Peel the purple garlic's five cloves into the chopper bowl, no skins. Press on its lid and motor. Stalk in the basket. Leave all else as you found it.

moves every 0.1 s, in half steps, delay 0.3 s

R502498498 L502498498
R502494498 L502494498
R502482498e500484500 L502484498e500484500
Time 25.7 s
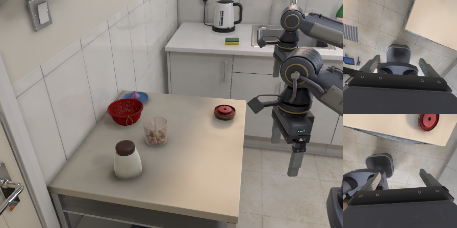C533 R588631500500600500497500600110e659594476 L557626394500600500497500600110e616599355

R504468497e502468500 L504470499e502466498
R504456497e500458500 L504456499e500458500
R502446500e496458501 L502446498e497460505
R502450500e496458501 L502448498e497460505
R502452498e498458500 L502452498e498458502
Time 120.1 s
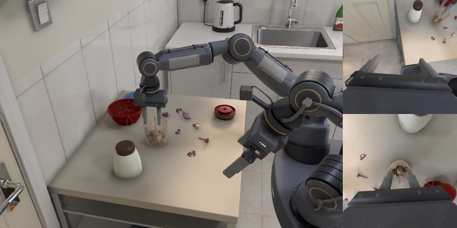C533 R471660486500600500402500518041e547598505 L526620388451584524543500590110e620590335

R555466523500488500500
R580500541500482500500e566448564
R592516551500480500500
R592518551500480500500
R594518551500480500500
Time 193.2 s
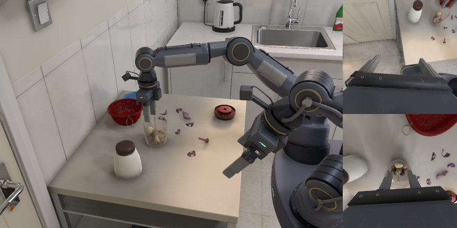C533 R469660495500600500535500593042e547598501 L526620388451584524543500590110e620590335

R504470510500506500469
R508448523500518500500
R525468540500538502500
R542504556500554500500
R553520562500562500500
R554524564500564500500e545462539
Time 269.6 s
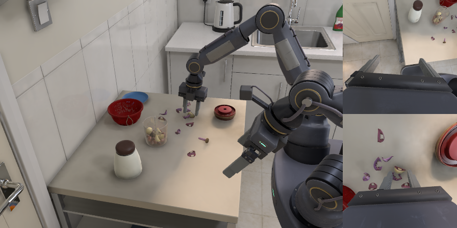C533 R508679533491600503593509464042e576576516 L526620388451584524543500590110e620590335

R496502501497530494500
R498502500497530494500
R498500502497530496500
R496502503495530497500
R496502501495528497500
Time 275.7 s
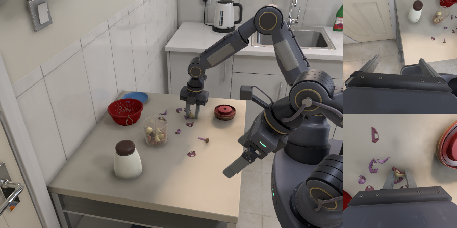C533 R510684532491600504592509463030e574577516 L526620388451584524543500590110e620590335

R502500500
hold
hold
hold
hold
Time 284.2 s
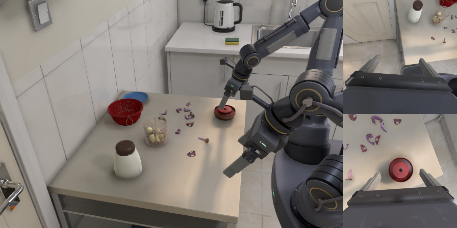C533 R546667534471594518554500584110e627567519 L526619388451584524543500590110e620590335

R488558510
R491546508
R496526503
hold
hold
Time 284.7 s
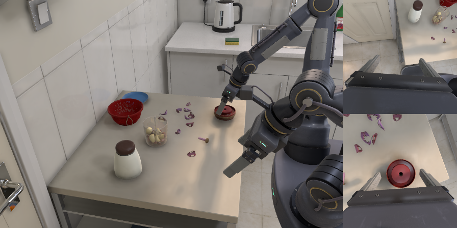C533 R544676535471594518554500584110e617566519 L526619388451584524543500590110e620590335

R502498500500498500460
R500498500500498500460
R500498502500500500460
hold
R502500500500500500460
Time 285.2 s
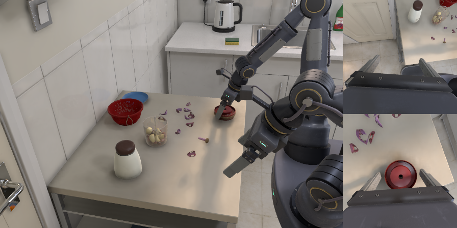C533 R543679536471594518553500585110e613566519 L526619388451584524543500590110e620590335

R502500500500500500460
R502500500500500500490
R500500500500500500490
R500500500500500500490
hold
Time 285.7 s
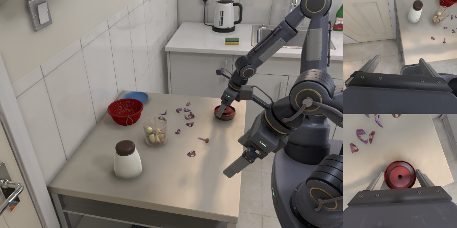C533 R543679536471594518553500585089e613566519 L526619388451584524543500590110e620590335

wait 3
R503466495
R502434489
R486422480500494500500
R463426472500490500500
R443430465500486500500
R434430461500484500500
R430438457500486500500
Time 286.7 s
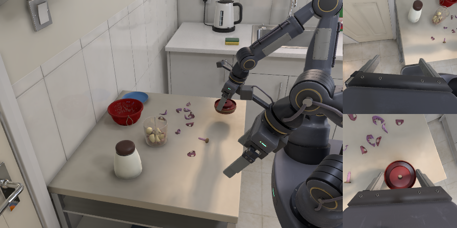C533 R542668533471594518552500586089e622566519 L526619388451584524543500590110e620590335

R425446454500486500500
R423462453500482500500
R418476451500480502500
R414488448500480502500
R412496446498480502500
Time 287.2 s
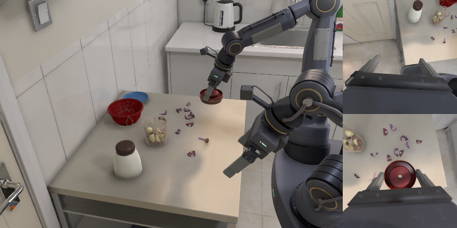C533 R524650522469594514540500592089e615566518 L526619388451584524543500590110e620590335

R410500447498480502500
R410500447500480500500
R410500447500480500500
R412500448500480502500
R412500446500480502500
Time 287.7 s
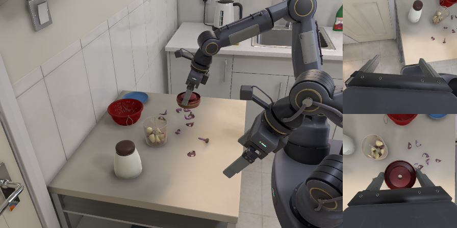C533 R501647508467594507522500598089e594567513 L526619388451584524543500590110e620590335

R420500451500480502500
R450500470
R482498489498496502500
hold
hold
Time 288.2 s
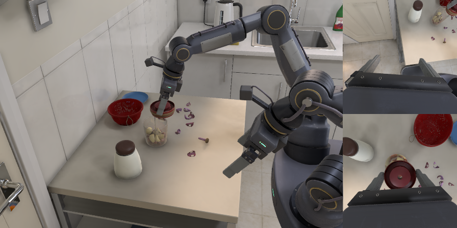C533 R476648493467594501503500600089e571576506 L526620388451584524543500590110e620590335

hold
hold
hold
hold
R505498503
hold
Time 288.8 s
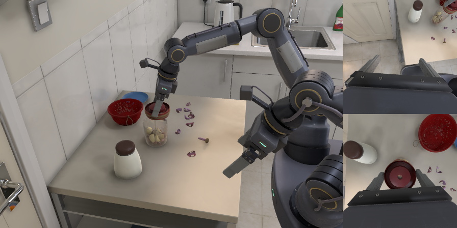C533 R474648492466594500501500600089e569577506 L526620388451584524543500590110e620590335

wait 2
R490508500
R482522501
R486536500
R496540501
R502538500
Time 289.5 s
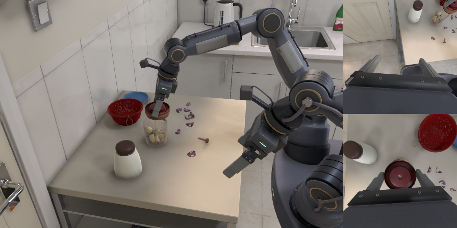C533 R473648492466594500501500600089e569577505 L526619388451584524543500590110e620590335

R504530501
R502516502
R502506500
hold
hold
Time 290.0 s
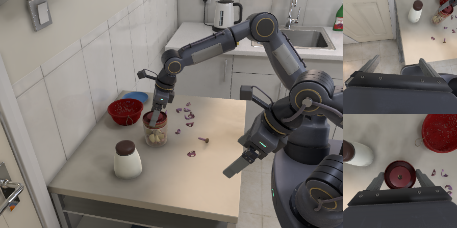C533 R471659492466594500501500600089e565580505 L526620388451584524543500590110e620590335

hold
R504506501
R502514502
R502520502
R502528502
R504530501
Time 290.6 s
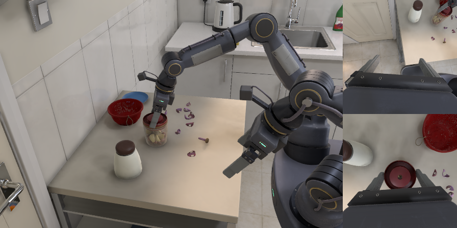C533 R471660492466594500501500600089e565580505 L526620388451584524543500590110e620590335

hold
hold
R504516501
R504506501
R504494501
R504484501
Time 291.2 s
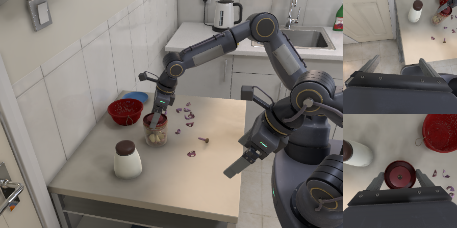C533 R471660492464593500501500600089e565580505 L526620388451584524543500590110e620590335

R502482500
hold
hold
hold
R502506502
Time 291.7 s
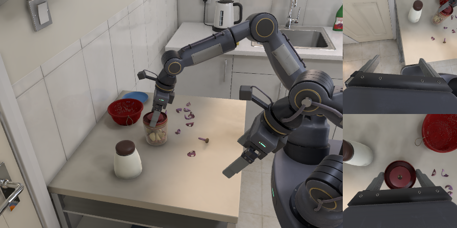C533 R471658492466594500501500600089e565580505 L526620388451584524543500590110e620590335

R502512502500500500521
R502510502
hold
hold
hold
hold
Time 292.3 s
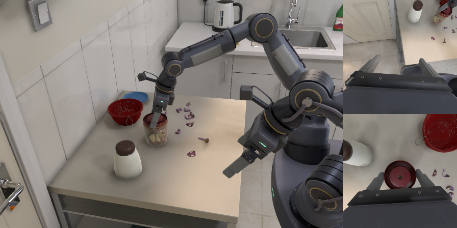C533 R471660492466594500501500600099e564580505 L526619388451584524543500590110e620590335

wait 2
R510466500
R515436495500498500500
R507442472500494500500
R493474446500490500500
R479500425500486500500
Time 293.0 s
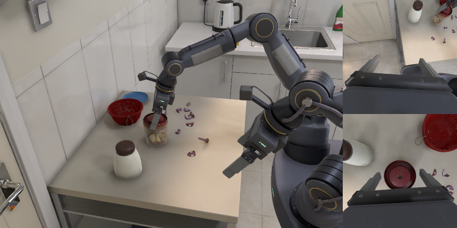C533 R472658492466594500501500600110e565579505 L526620388451584524543500590110e620590335

R470514408500484500500
R466520400500482500500
R466520400500482502500
R468520400500482502500
R470520410500482500500
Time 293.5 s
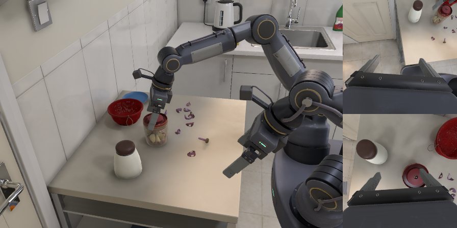C533 R468652476466594497491500600110e562581499 L526620388451584524543500590110e620590335

R482512444
R494504479498496502500
hold
R503498504
hold
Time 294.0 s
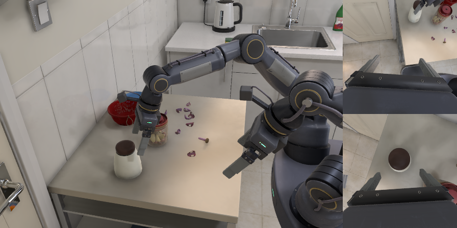C533 R460657452468594492476500597110e551591486 L526620387451584524543500590110e620590335

hold
R484516499
R463536498
R457546497
R461542499500500500500
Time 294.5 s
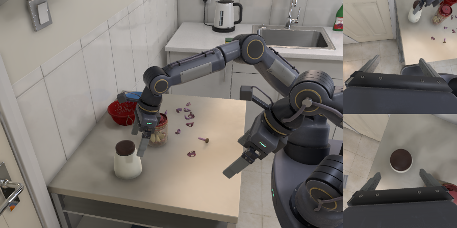C533 R459657452467594492476500597110e551591486 L526620388451584524543500590110e620590335

R473540499
R486536498
R494520499
hold
R502498502
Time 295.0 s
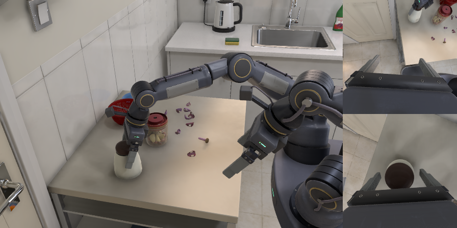C533 R449670451467594492476500597110e542604482 L526620388451584524543500590110e620590335

R504498501500500500460
R502498502500500500460
R502498502500500500460
hold
R502498502500500500460
R502498502500500500460
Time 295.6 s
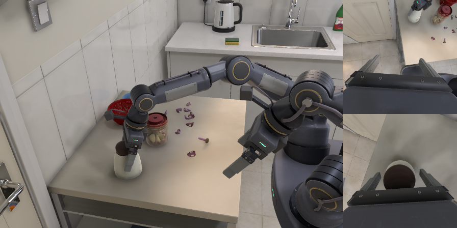C533 R449671451467594492476500597109e541606481 L526620388451584524543500590110e620590335

R502498502500500500490
R502498502500500500490
R502498502500500500490
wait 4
R509462505
R518428509
R524408522498504502500
R527410538500506500500
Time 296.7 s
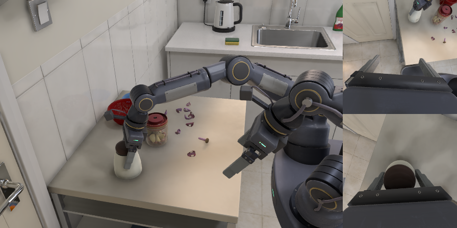C533 R449672451467594492476500597084e541607481 L526620388451584524543500590110e620590335

R527410550500508500500
R530420556500510500500
R536434569500512500500
R542454576500514500500
R548472589500516500500
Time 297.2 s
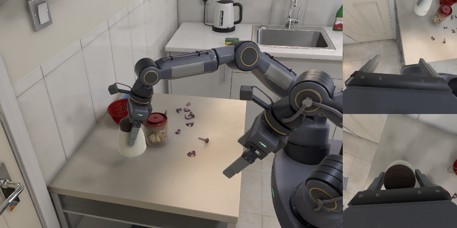C533 R454650458467594493480500598084e548595486 L526620388451584524543500590110e620590335

R551488595500518500500
R551494595500516500500
R548494587500516500500
R532494555
R512496522500504500500
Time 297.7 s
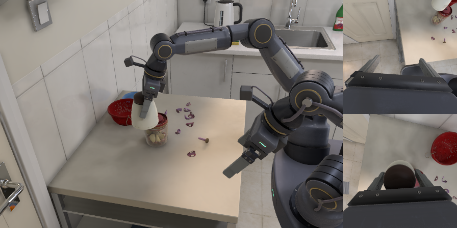C533 R465640480466594498493500600084e562581499 L526620388451584524543500590110e620590335

hold
R502498500
hold
hold
R502510502
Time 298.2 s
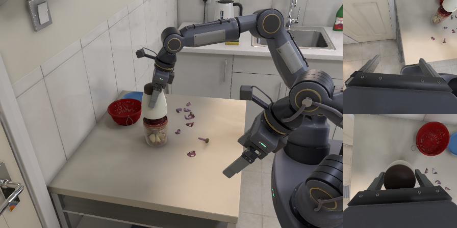C533 R471639492466594500501500600084e569577505 L526620388451584524543500590110e620590335

R502522500
R502526502
R502520502
R504510501
hold
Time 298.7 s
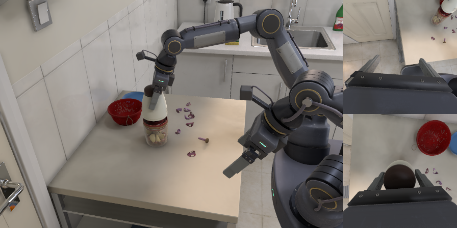C533 R472642492466594500501500600084e568577505 L526620388451584524543500590110e620590335

hold
hold
R502506500
R502514500
R502516502
R502522502
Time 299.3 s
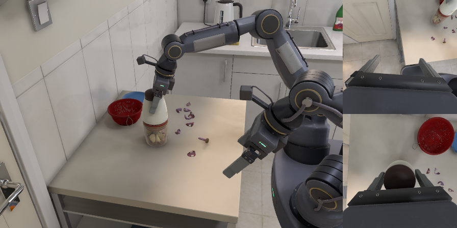C533 R472645492466594500501500600084e568577505 L526620388451584524543500590110e620590335

R502524502
hold
hold
R502512502
R502502502499500496526
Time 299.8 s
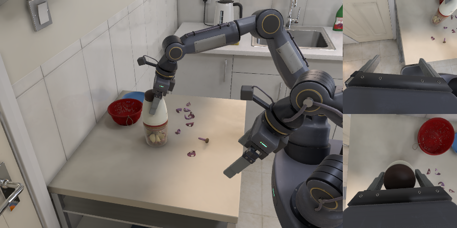C533 R472646492464593500501500600084e568577505 L526620388451584524543500590110e620590335

R502500502
hold
R504498501
hold
hold
hold
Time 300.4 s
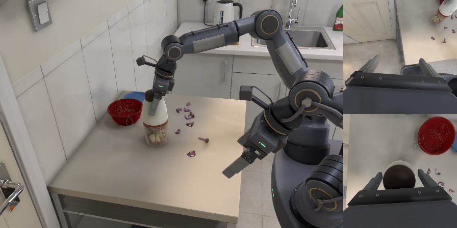C533 R471646492466594500501500600107e568578505 L526620388451584524543500590110e620590335

hold
R531478501
R557460500
R571460500
R575478499
R579504500
